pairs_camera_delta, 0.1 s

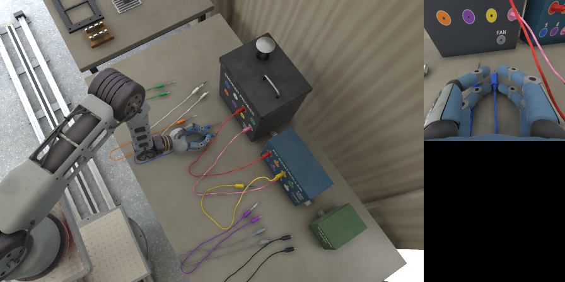R -27 -21 1221, 89 -18 43, 33 89 -31, 11, tips 18 -14 146, 18 13 146, -18 14 146, -18 -14 146. Base. Camera 1175, 0 -32 -95

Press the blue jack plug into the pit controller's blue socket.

position x=+0 y=+0 z=+0 grip=-1 thumb thumb_x=+0 thumb_y=+1 thumb_z=+1 index index_x=+0 index_y=-1 index_z=+1 middle middle_x=+0 middle_y=-1 middle_z=+1 ring ring_x=+0 ring_y=+0 ring_z=+1 | base forward=+0 left=+0 turn_left=+0.0
